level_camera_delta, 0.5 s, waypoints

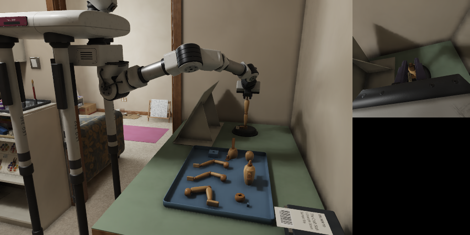R 378 274 1345, 20 64 74, 96 0 -27, 19. Base. Camera 477, 0 28 96, 100 1 0

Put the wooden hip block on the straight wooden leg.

R474485434500500501503 B500500500
